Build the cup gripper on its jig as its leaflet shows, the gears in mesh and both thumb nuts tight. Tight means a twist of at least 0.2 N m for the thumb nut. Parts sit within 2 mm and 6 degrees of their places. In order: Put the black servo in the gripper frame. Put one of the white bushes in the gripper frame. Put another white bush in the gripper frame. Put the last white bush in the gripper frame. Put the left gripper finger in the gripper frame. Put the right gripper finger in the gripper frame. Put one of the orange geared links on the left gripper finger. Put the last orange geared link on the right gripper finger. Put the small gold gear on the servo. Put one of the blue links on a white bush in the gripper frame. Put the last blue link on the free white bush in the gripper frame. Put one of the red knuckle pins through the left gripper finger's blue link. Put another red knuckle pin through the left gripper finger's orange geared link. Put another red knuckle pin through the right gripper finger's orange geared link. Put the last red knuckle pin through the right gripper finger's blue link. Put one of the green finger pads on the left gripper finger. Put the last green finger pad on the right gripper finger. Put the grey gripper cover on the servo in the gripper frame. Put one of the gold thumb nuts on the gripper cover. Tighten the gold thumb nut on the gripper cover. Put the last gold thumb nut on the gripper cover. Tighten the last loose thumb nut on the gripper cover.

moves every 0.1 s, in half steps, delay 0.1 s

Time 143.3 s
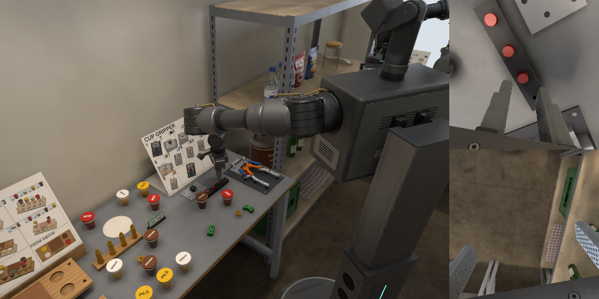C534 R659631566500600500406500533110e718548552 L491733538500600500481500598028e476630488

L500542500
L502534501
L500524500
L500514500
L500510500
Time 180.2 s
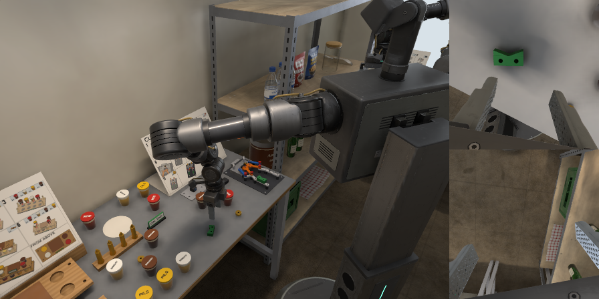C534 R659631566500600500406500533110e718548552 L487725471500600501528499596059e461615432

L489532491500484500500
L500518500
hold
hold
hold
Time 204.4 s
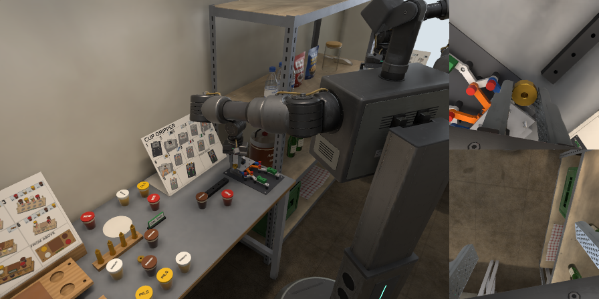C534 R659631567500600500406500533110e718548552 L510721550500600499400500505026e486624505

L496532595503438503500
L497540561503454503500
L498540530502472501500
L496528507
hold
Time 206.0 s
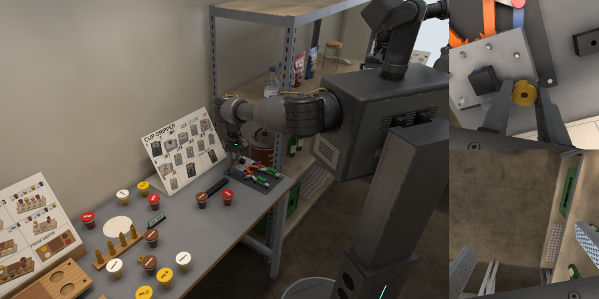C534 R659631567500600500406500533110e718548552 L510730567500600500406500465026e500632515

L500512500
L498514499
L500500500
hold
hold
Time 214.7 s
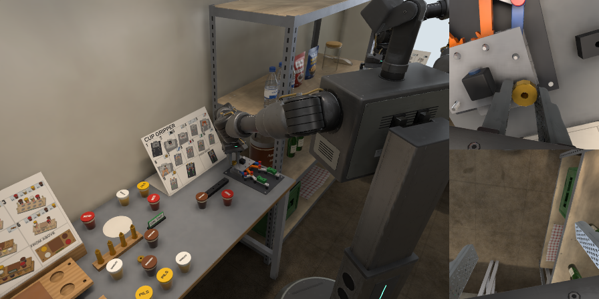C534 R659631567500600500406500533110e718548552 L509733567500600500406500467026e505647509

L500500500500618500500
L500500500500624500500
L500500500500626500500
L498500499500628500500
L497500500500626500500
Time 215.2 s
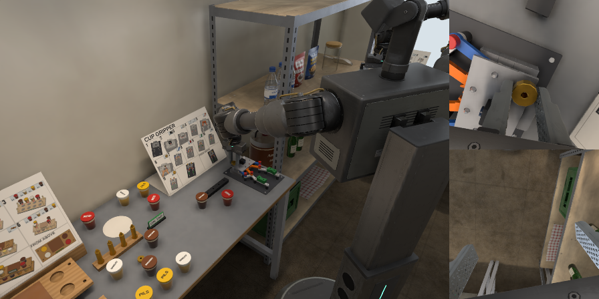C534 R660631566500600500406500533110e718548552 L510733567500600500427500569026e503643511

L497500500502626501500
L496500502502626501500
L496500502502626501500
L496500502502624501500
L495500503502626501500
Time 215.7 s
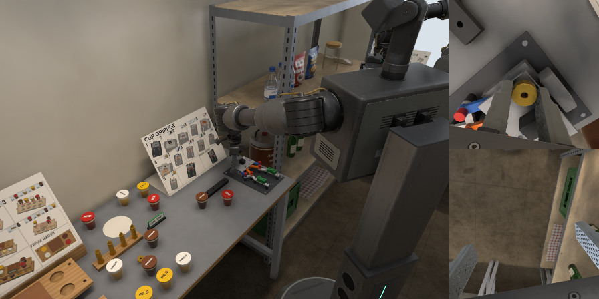C534 R660631566500600500406500533110e718548552 L510733566500600500513500599026e502639512

L496500505502626501500
L496500505502626501500e498470514
L496500505502626501500
L498500506502628501500
L498500506500626500500
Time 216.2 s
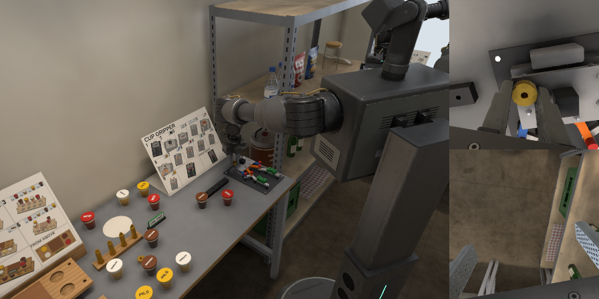C534 R660631566500600500406500533110e718548552 L509733566500600500596500526026e502632516

L498500506501624498500
L499500507503626500500
L499500507503622500500
L500500506501602498500
L500500506500574500514
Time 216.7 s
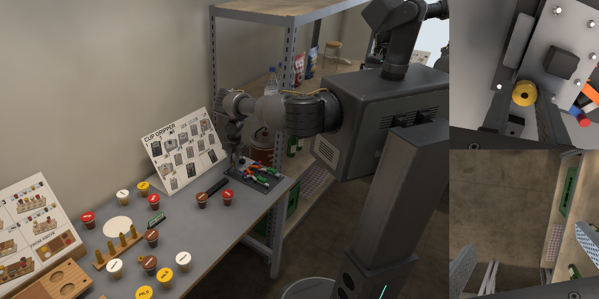C534 R659631566500600500406500533110e718548552 L509733566500600500579500439026e502627518

L500500506502540501508
hold
hold
hold
hold
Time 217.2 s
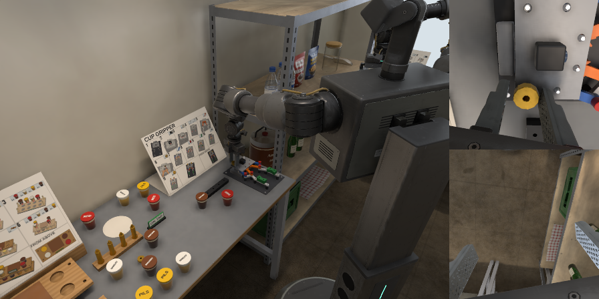C534 R660631567500600500406500533110e718548552 L509734567499600500562501421034e503625519

hold
L502500501500454500500
L502500501500406500500
L500500500500378500500
L498500499501372498500
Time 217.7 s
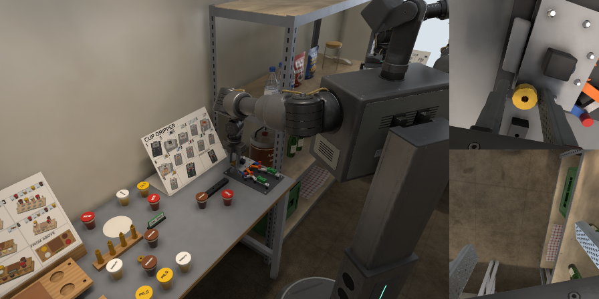C534 R660631567500600500406500533110e718548552 L509733567499600500587501451034e503626518

L500500497501376498500
L498500499500376500500
L502500501500376500500
L502500501500372500500
L500500500500374500500
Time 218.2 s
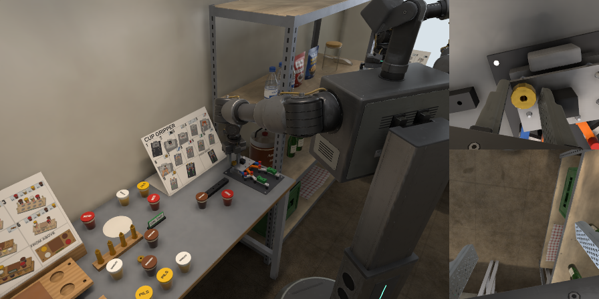C534 R659631567500600500406500533110e718548552 L509733567500600501586500551034e501633515

L500500500498374499500
L498500499498376499500
L500500500500374500500
L501502498500376500500
L501500498500376500500
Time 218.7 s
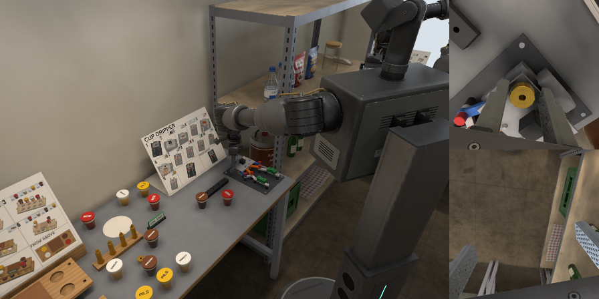C534 R659631567500600500406500533110e718548552 L509733567500600500497500600034e502639512

L500500500500374500500e504514495
L500500500500374500500
L502500501500374500500
L500500500498372499500
L500500500498374499500
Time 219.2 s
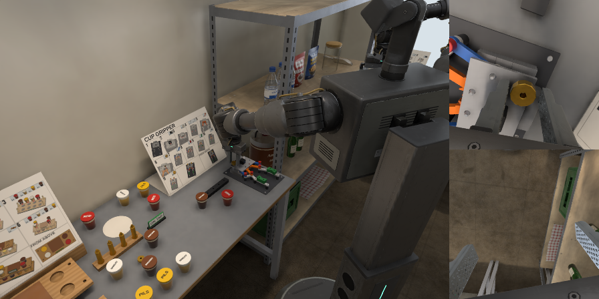C534 R659631567500600500406500533110e718548552 L509733567500600501412500547034e503643511

L500500500500378500500
L501500498500400500500
L500500500500430500480
L500500500500460500500
hold
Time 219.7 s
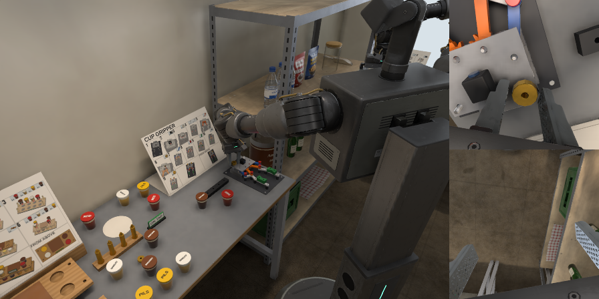C534 R659631567500600500406500533110e718548552 L509733567500600500406500466029e505647509

hold
L501500498500508500500
L501500498500548500500
L501500498500592500500
L500500500500620500500
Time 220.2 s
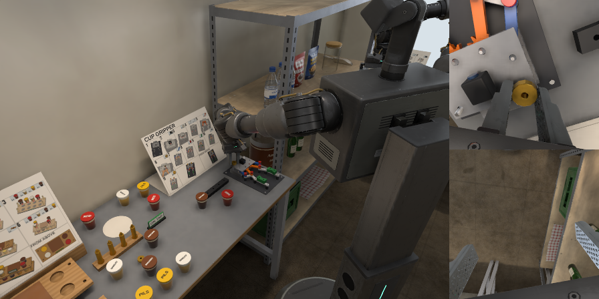C534 R659631567500600500406500533110e718548552 L509734567500600500402500481026e505647509

L500500500500624500500
L498500499500626500500
L498500499500626500500
L497500500500628500500
L497500500502628501500
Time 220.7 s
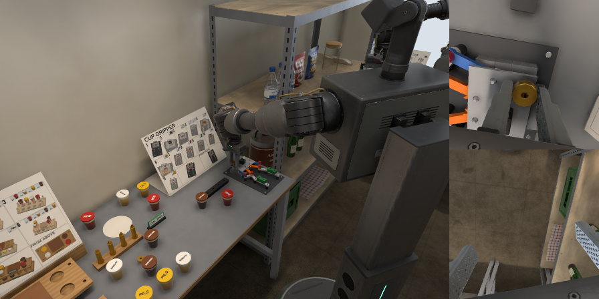C534 R660631566500600500406500533110e718548552 L510734567500600500443500582026e503642511

L496500502502626501500e492472509
L496500502502624501500
L495500503502626501500
L495500503502624501500
L495500503502624501500
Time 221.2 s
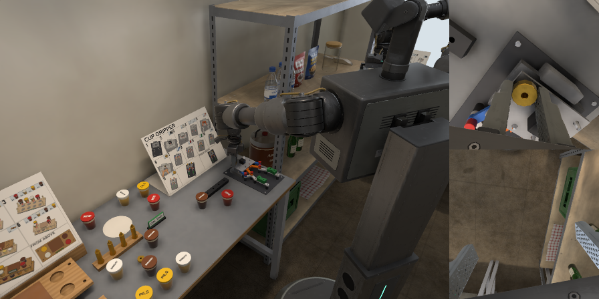C534 R660631566500600500406500533110e718548552 L510734566500600500544500590026e502637513

L496500505502626501500
L495500506502626501500
L496500507502626501500
L496500507503624500500
L498500506503626500500
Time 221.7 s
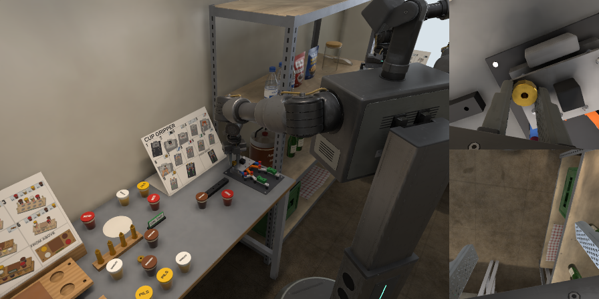C534 R660631566500600500406500533110e718548552 L509734566500600499600500506026e502631516

L499500507503628500500
L499500507503624500500
L500500506501602498500
L500498506500570500515
L500498506500538500508
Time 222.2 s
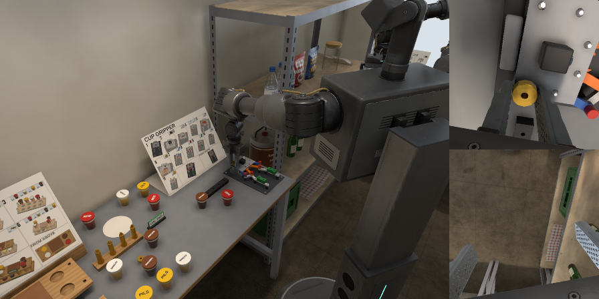C534 R659631566500600500406500533110e718548552 L509734566500600500570500429026e503626518

L502498507502516501500
hold
L503500500
hold
hold
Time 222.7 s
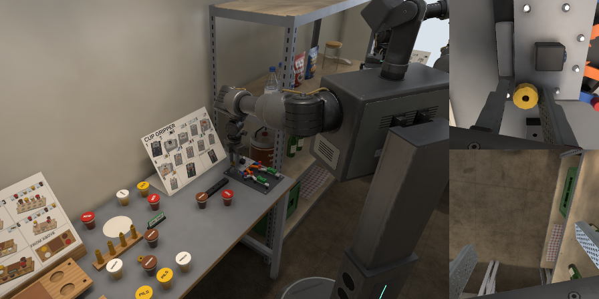C534 R660631567500600500406500533110e718548552 L509734567499600500561501421034e503625519

hold
hold
L500500500500452500500
L500500500501406498500
L500500500501376498500
L497500500500374500500
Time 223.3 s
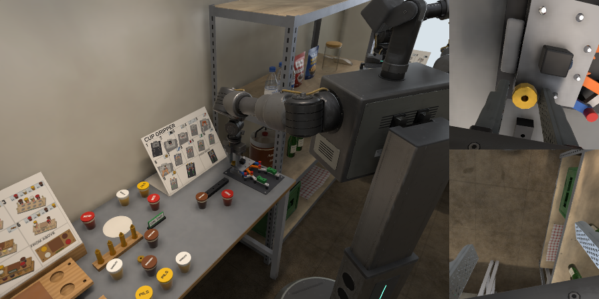C534 R660631567500600500406500533110e718548552 L510734567500600500581500442034e502627518

L498500499500376500500
L500500500500376500500
L502500501500374500500
L500502500498376499500
L500500500500372500500
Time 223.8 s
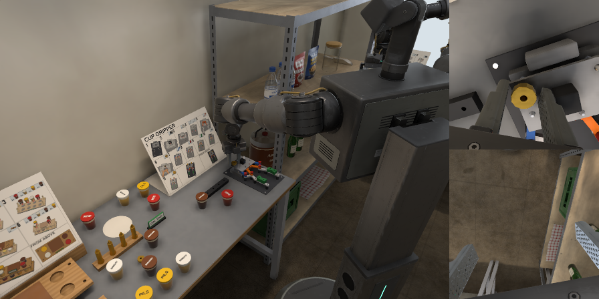C534 R659631567500600500406500533110e718548552 L509733567500600501591500542034e502633515

L500500500500372500500
L501500498500376500500
L498500499500374500500e502516494
L498500499500374500500
L500500500500376500500
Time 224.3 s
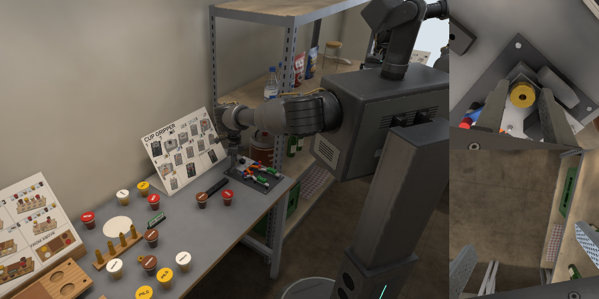C534 R659631567500600500406500533110e718548552 L509734567500600500507500600034e502639512

L501500498498374499500
L502500501500374500500
L500500500500374500500
L502500501500374500500
L501500498500374500500
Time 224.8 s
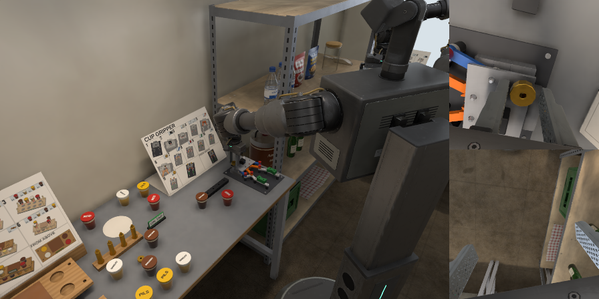C534 R659631567500600500406500533110e718548552 L509734567500600500417499556034e503644511

L503500500500380500500
L500500500500400500500
L500500500500426500480
L498500499500460500500
hold
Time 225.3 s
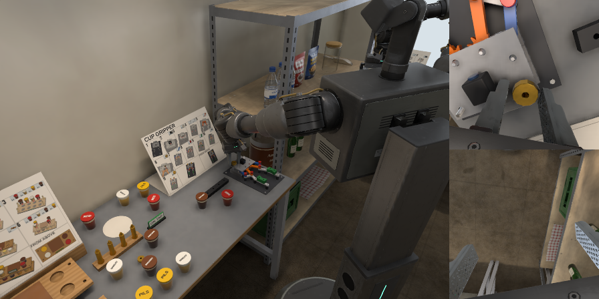C534 R659631567500600500406500533110e718548552 L509734567500600500406500466034e505648509

hold
hold
hold
L500500500500508500500
L500500500500548500500
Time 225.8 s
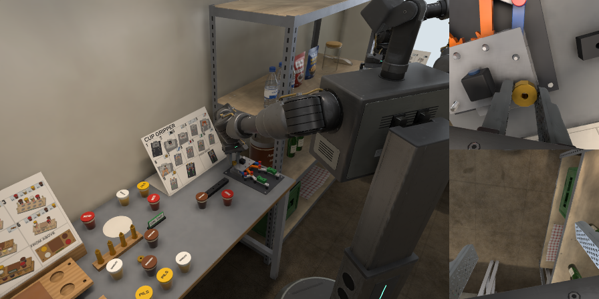C534 R659631567500600500406500533110e718548552 L509734567500600500407500464026e505648509

L500500500500592500500
L500500500500620500500
L500500500500626500500
L500500500500626500500
L499500502500624500500e491474511
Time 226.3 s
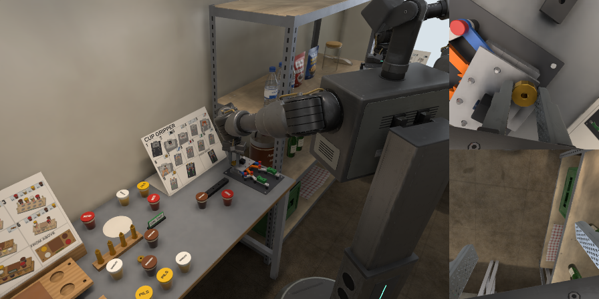C534 R660631567500600500406500533110e718548552 L509734567500600500410500543026e504645510

L497500500500626500500
L497500500500626500500
L496500502500624500500
L496500502502626501500
L496500502502626501500
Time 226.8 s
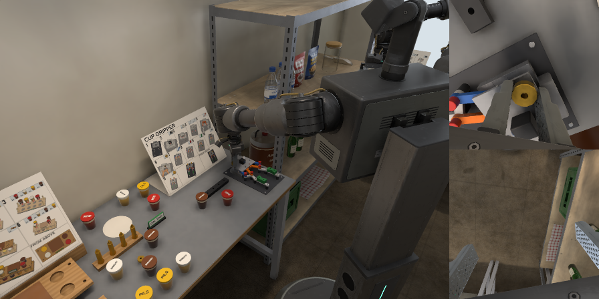C534 R660631566500600500406500533110e718548552 L510734566501600500503500600026e502639513

L496500505502624501500
L496500505502626501500
L496500505502626501500
L496500505502626501500
L498500506502626501500
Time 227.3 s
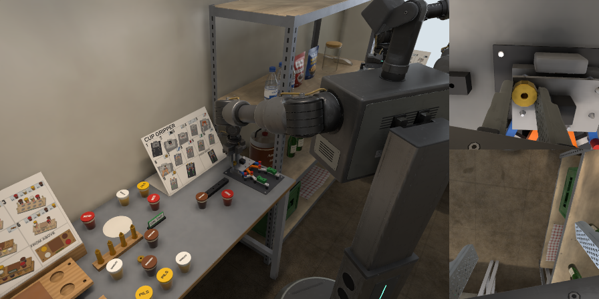C534 R660631566500600500406500533110e718548552 L510734566500600499588500547026e502634515

L498500506503628500500
L498500506503626500500
L498500506503624500500
L500500506502622501500
L500500506502600501500
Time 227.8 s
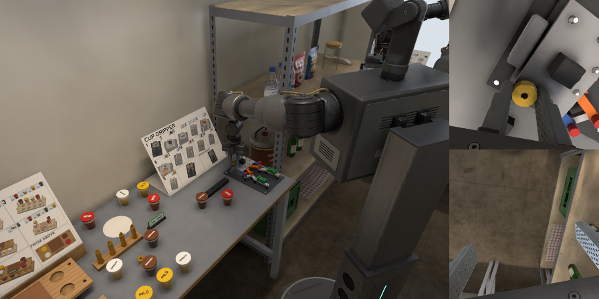C534 R660631566500600500406500533110e718548552 L509734566500600500584500446026e502628518

L500500506500572500514
L500500506500538500508
L500500506502516501500
L502500501
hold
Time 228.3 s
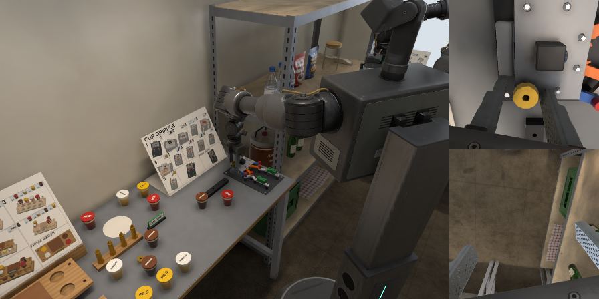C534 R660631567500600500406500533110e718548552 L509734567499600500561500421034e503625519

hold
hold
hold
hold
L500500500501454498500
L500500500501406498500
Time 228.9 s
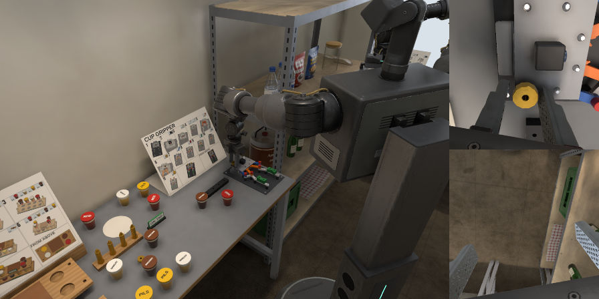C534 R660631567500600500406500533110e718548552 L509734567499600500562501421034e503625519

L498500499498376499500
L500500500500374500500
L500500500500374500500
L500500500500374500500
L500500500500374500500e501518493
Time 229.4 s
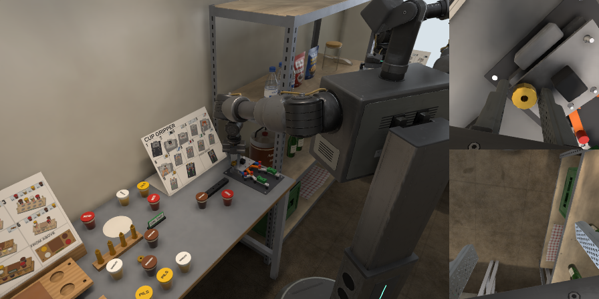C534 R659631567500600500406500533110e718548552 L509734567500600501600500501034e502631516

L501500498500372500500
L500500500500374500500
L500500500498374499500
L500500500498376499500
L500500500500376500500
